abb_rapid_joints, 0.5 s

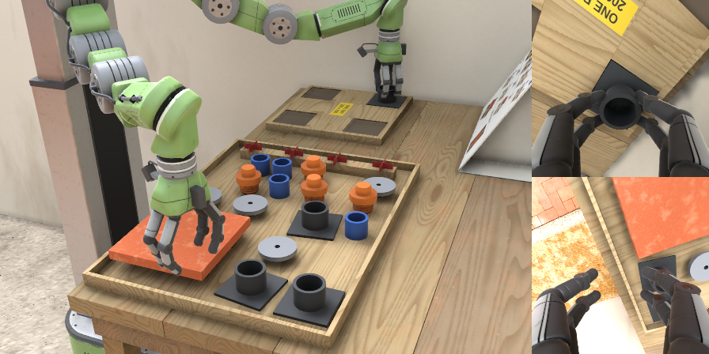R joints 40 46 29 32 129 135 19, 545 -587 923, 0 0 -100, 33 94 0, 61, tips 18 -39 146, 18 38 147, -18 38 147, -18 -38 147. L joints 25 45 10 50 133 131 48, 614 438 855, 0 0 -100, -51 86 0, 38, tips 19 26 146, 18 -28 146, -18 -27 146, -18 28 146. Torso joints 669. Base. Camera 1051 -1339 1515, -38 80 -46, 91 41 -5
T_ROB_R: MoveAbsJ [39.9,45.8,29.2,31.8,129.5,135.0,19.2], vmax, fine, tool0;
T_ROB_R: g_MoveTo 61.0;
T_ROB_R: Set_thumb [18.4,-38.6,146.3];
T_ROB_R: Set_index [18.4,38.4,146.8];
T_ROB_R: Set_middle [-18.4,38.0,146.6];
T_ROB_R: Set_ring [-18.4,-38.4,146.6];
T_ROB_L: MoveAbsJ [25.3,44.5,9.9,49.9,132.8,131.0,47.8], vmax, fine, tool0;
T_ROB_L: g_MoveTo 38.3;
T_ROB_L: Set_thumb [19.3,26.4,146.0];
T_ROB_L: Set_index [18.4,-27.9,145.9];
T_ROB_L: Set_middle [-18.4,-27.1,146.0];
T_ROB_L: Set_ring [-18.4,27.6,146.0];
Set_torso [668.8];
Set_base [0.0,0.0,0.0];

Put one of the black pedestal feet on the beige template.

T_ROB_R: MoveAbsJ [39.9,45.7,29.1,31.9,129.6,134.9,19.2], vmax, fine, tool0;
T_ROB_R: g_MoveTo 61.1;
T_ROB_R: Set_thumb [18.4,-39.0,146.3];
T_ROB_R: Set_index [18.4,38.5,146.9];
T_ROB_R: Set_middle [-18.4,38.4,146.6];
T_ROB_R: Set_ring [-18.4,-38.2,146.8];
T_ROB_L: MoveAbsJ [25.2,44.3,10.5,50.1,132.2,131.8,47.4], vmax, fine, tool0;
T_ROB_L: g_MoveTo 62.1;
T_ROB_L: Set_thumb [18.4,39.6,146.1];
T_ROB_L: Set_index [18.4,-40.0,146.0];
T_ROB_L: Set_middle [-18.4,-40.3,146.1];
T_ROB_L: Set_ring [-18.4,39.7,146.1];
Set_base [0.0,-0.1,0.0];
